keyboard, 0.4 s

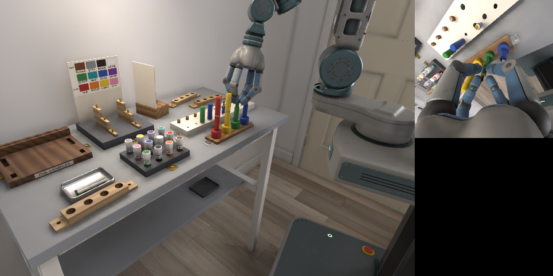R 110 294 807, -18 97 -19, 82 4 -57, 19, tips 0 -19 158, 19 0 157, 0 19 157, -19 0 158. Base. Camera 408, 2 48 88, 100 -4 0

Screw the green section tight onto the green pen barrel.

> f1 i1 q3 j1 x3 thumb 0 3 -1 index -2 0 0 middle 0 -2 0 ring 2 0 0
